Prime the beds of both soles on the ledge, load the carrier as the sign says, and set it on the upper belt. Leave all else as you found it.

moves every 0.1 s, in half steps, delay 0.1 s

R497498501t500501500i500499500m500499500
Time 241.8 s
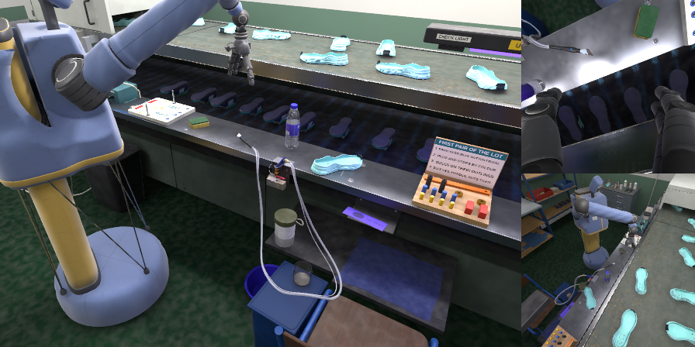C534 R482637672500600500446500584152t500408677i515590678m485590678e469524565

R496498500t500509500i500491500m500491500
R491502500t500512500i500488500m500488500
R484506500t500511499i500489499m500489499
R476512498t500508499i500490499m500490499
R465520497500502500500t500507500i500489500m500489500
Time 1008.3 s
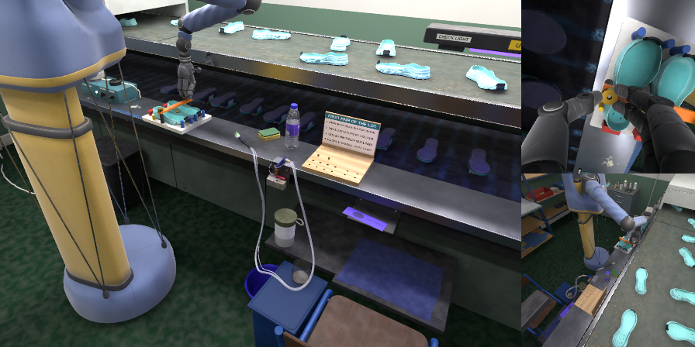C534 R407676711499600500456499410017t500479676i515518678m485518678e488549654

R499496497500600500500
R499498497500600500500
R499498497498600499500
R497498496498602499500e501520489
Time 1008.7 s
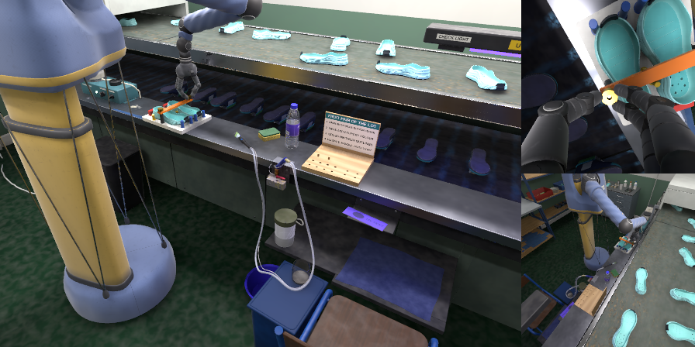C534 R408676711499600500407499462017t500479676i515518678m485518678e489554651

R497498496500602500500
R497498496500600500500
R497498496498600499500
R496496498498602499500e498518492
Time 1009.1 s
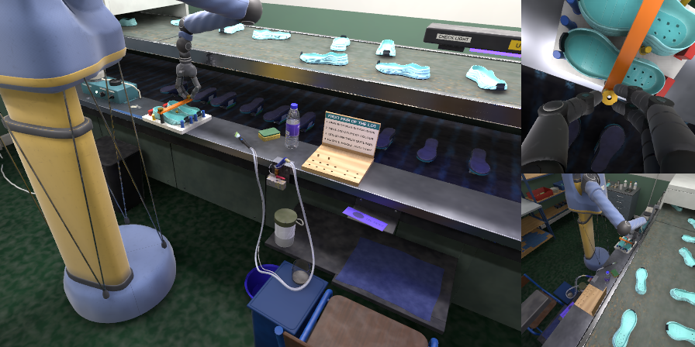C534 R408676711500600500406499535017t500479676i515518678m485518678e489559648

R495498497500600500500
R495498497500600500500
R495496497500600500500e498518492
R495498497500600500500
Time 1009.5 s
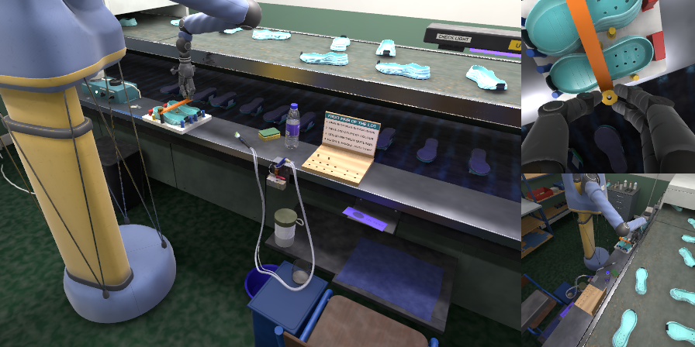C534 R408676710500600500454500589017t500479676i515518678m485518678e488563646

R494498499500600500500
R496496500500578500500
R496498498500540500500
hold
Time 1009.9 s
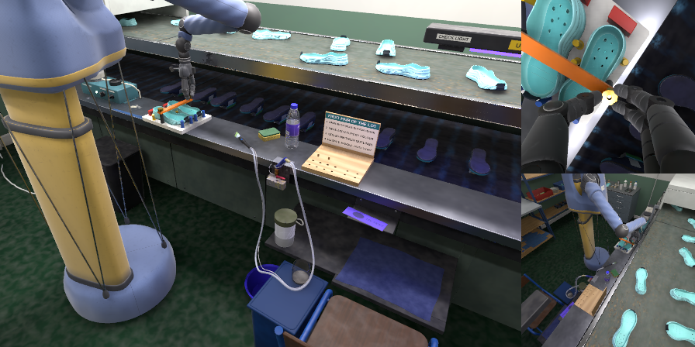C534 R407676710500600500514500599017t500479676i515518678m485518678e487567645

Rt500503499i500498499m500497499
hold
R496496500498494499500t500502500i500499500m500499500e501484510
R496496500498484499500t500501500i500499500m500499500e503466520
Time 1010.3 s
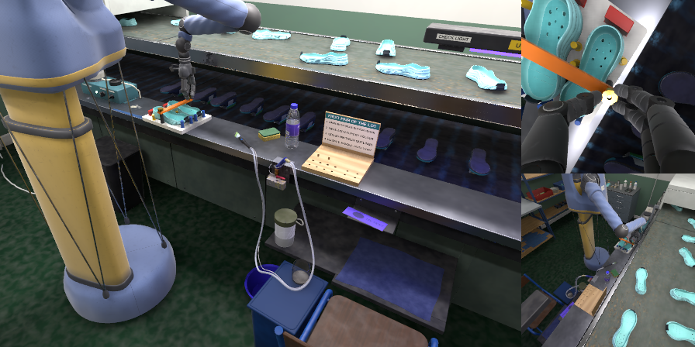C534 R407677710500600500515500599017t500479676i515519678m485518678e487567644

R497496501500458500500t500499500i500501500m500501500e503460520
R497494501500428500500t500497500i500503500m500503500
R498494499500408500500
R500494500500400500500e505478507
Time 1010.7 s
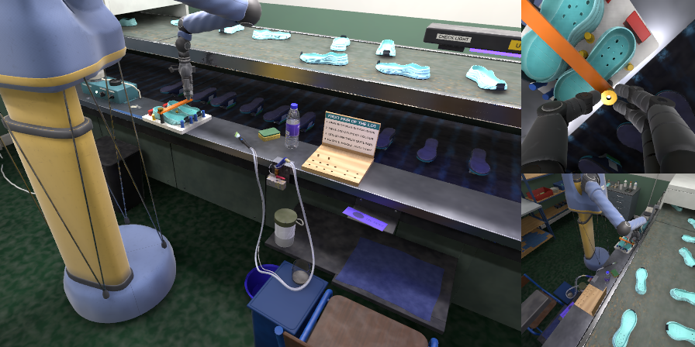C534 R407676711500600500477500597022t500476676i515521678m485521678e488560648

R500494500502398501500
R500496500503398499500
R499498497501400498500i500502500m500502500e502478508
R498496499500400500500
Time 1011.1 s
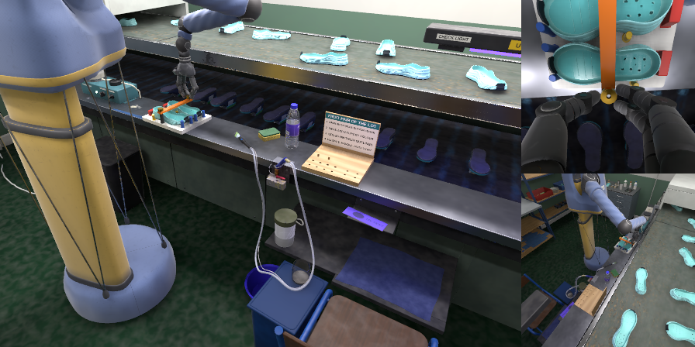C534 R408676711500600501418500557024t500475676i515522678m485521678e489556650

R499496502500398500500m500502500
R497498501500400500500e501478510
R497496501501400498500
R497496501501400498500t500499500
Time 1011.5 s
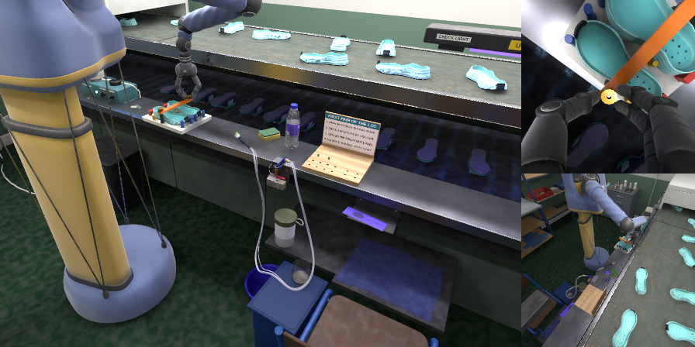C534 R408676711500600500401500487026t500475676i515524678m485524678e488551653

R497498501500398500500e500478509
R497498501500398500500
R496496500500400500500
R496496500500402500500e498476512
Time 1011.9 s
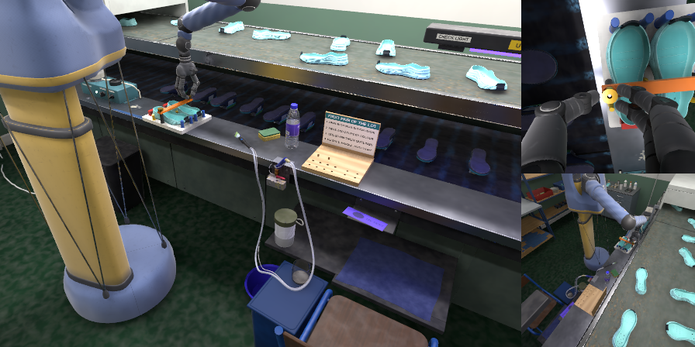C534 R407676712500600500436500423027t500474676i515524678m485524678e488546655

R496496500502406501500
R496498498502410501500e501490503
R496498498500408500500
R496498498500404500500
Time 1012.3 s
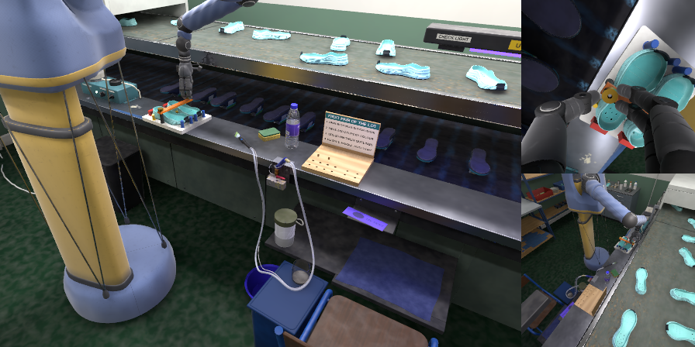C534 R407676712499600500499500400027t500474676i515524678m485524678e487542658

R496496500500402500500
R495496497502400501500
R495498497502400501500
R497498496501400498500e494472515
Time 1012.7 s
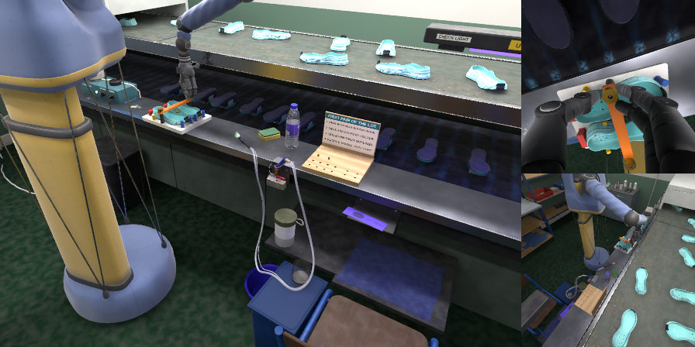C534 R407676711499600500566500425027t500474676i515524678m485524678e486538660

R499496497501400498500
R497498496500398500500
R497500496500398500500e491472516
R497500496500400500500
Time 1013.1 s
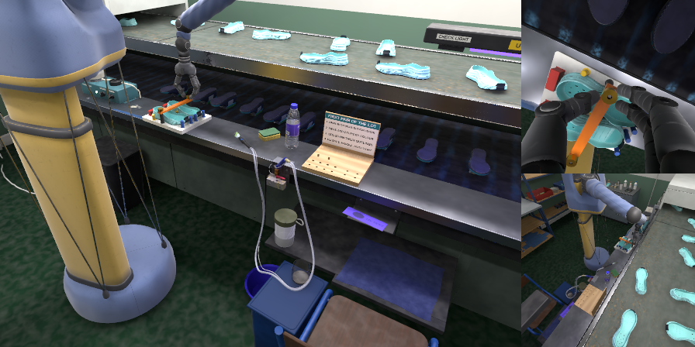C534 R406676711500600500599500489027t500474676i515524678m485524678e484532664

R499500497500402500500
R497500496500426500500
R498498499500464500500
R498496499
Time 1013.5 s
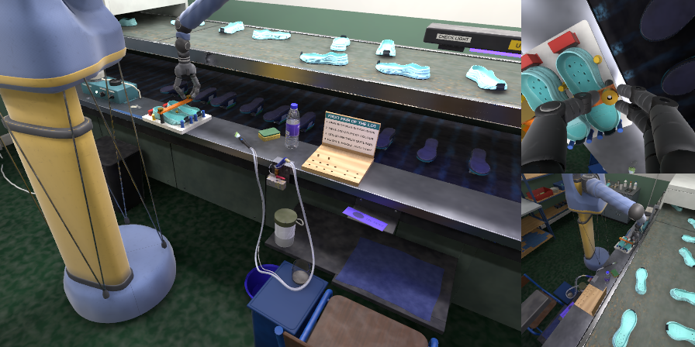C534 R406676711500600499588500547027t500474676i515524678m485524678e482527667

hold
Ri500499500m500499500
R496498498502508501500t500504500i500495500m500495500
R497498496502520501500
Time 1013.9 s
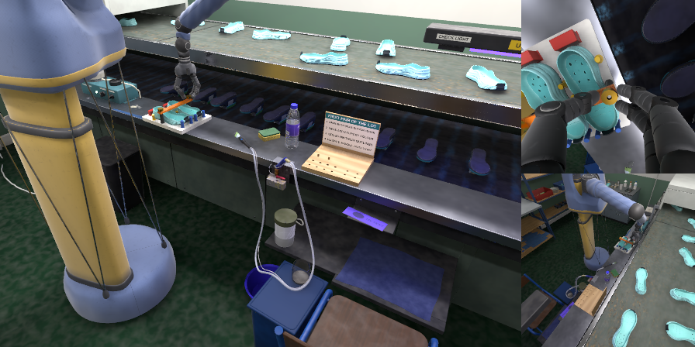C534 R407676711500600499588500548026t500474676i515523678m485523678e482527668

R499498497500546500500t500504500i500495500m500495500e507510490
R497498501500576500500t500499500i500499500m500499500
R497498501501594498500t500502499i500497499m500498499
R497500501500600500500t500506498i500496498m500496498
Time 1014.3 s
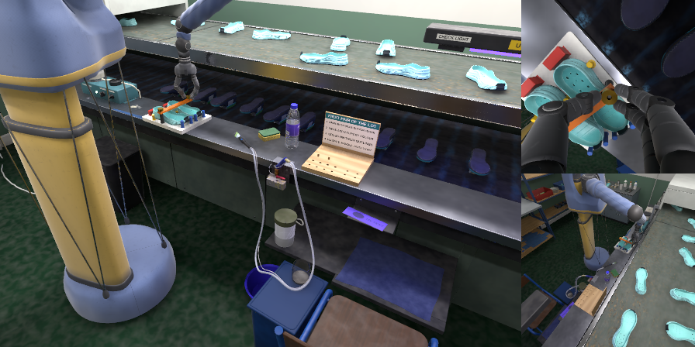C534 R407676711500600500600500509021t500477676i515520678m485520678e483529666

R497498501500602500500t500507498i500495498m500495498
R497498501500602500500i500495498e509528484
R497496501498600499500t500506498i500495498m500495498
R498496499498600499500
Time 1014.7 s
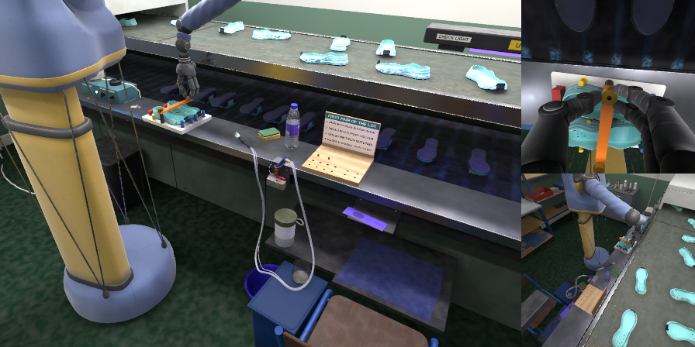C534 R407677711500600500580500440017t500479676i515519678m485519677e485536662

R500498500500600500500
R500496500501600498500m500495499e507526483
R500496500500600500500
R498498499498602499500
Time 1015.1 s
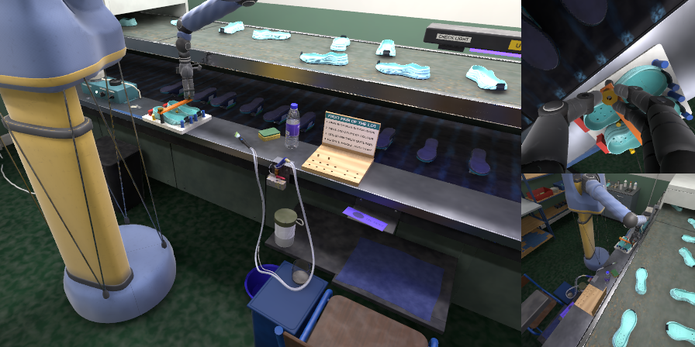C534 R407676712500600500519500402017t500479676i515519677m485518678e487542659

R499496497498602499500e505524487
R498496499500600500500
R499496497500600500500
R499496497500600500500e503522486
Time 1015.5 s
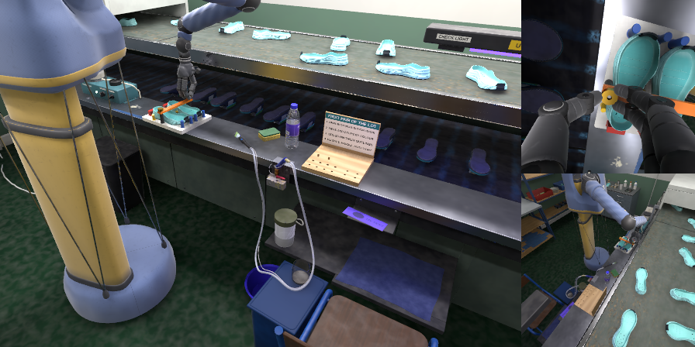C534 R408677711500600500448500415017t500479676i515518677m485518678e488547656

R499496497498602499500
R499496497498600499500
R497496496500600500500
R497496496500600500500e503520486
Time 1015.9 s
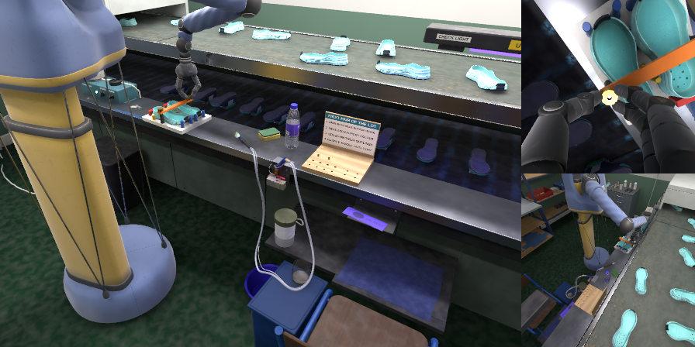C534 R408677711500600500404500472017t500479676i515518677m485518678e488552653

R497496496498602499500
R496496498498602499500
R496496498500600500500
R495496497500600500500e503518486
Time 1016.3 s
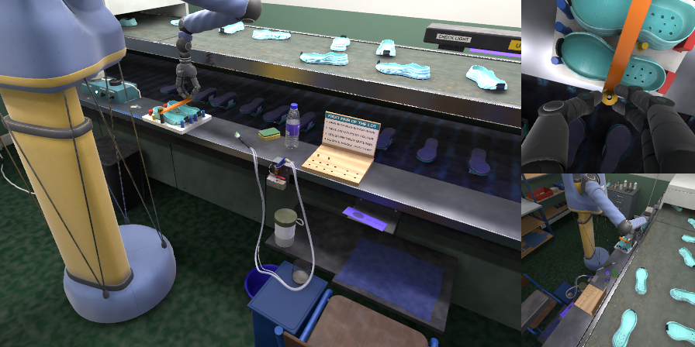C534 R408677711500600499410500544017t500479676i515518677m485518678e488557650

R496496495500602500500
R495496497500600500500
R495496497500600500500e499518488
R496496498498600499500
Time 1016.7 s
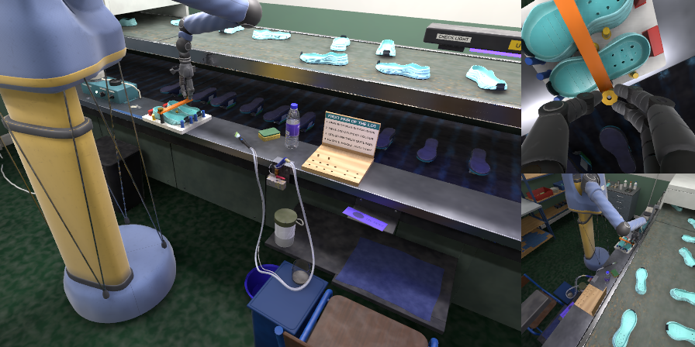C534 R408677710500600500463500593017t500479676i515518677m485518678e488561647

R494496499498594499500
R496496500500560500500
R496496498
R496496498500504500500
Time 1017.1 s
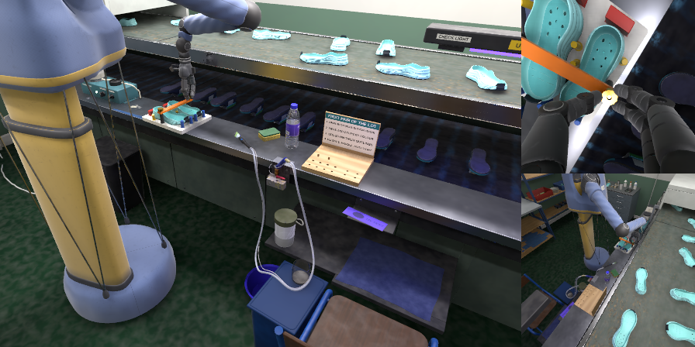C534 R407677710500600500516500599017t500479676i515518677m485518678e488565646

Rt500504499i500498500m500497499
Rt500505499i500497500m500496499
R496496498500496500500t500504499i500498500m500497499
R498496499500486500500t500501499i500499499m500499499e505478507
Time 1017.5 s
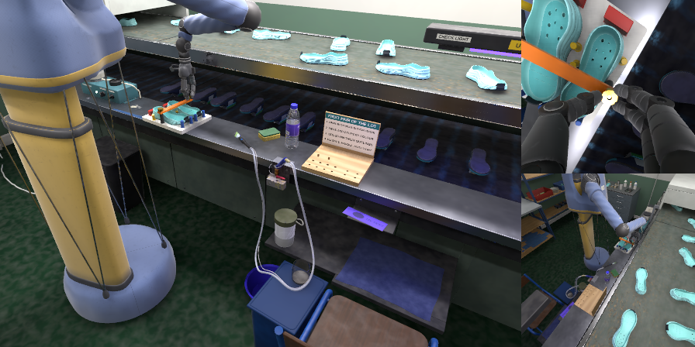C534 R407677710500600500517500599017t500479676i515519678m485518678e488565646

R497494501503472499500t500499500i500500499m500501500e507458517
R497494501503442499500t500498500i500502499m500502500
R498494499500416500500t500498500i500503500m500503500e506470510
R501494498500402500500
